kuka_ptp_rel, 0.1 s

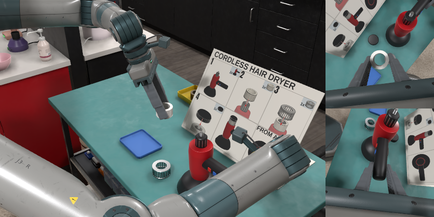R joints 61 41 -56 66 -77 83 -96, 701 -265 125, -4 64 -77, 93 30 20, 34. L joints 79 21 -80 111 -116 89 62, 606 -9 206, 32 -15 -94, -43 -90 0, 47. Torso joints 758. Base. Camera 344 -876 770, 24 81 -53, 95 -30 -3

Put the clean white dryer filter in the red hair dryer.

R: GRIP(23.8)
L: PTP_REL {A1 0.75, A2 -2.74, A3 0.21, A4 -3.61, A5 0.62, A6 -0.30, A7 -1.89}
L: GRIP(37.4)
